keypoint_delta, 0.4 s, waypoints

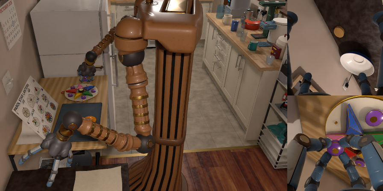R -470 1076 1907, -34 85 40, -44 23 -87, 31, tips 0 -25 178, 25 0 178, 0 26 178, -25 -1 178. L -445 945 883, -53 85 -4, 76 50 41, 195, tips 0 110 179, 110 0 179, 0 -110 179, -110 0 179. Base. Camera 1192, 0 55 84, 100 0 0

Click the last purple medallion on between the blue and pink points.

R458516596562544407586524426t500520489i471500482m500470482r530500482 L500500500499500500499500500r500500500 B500500500
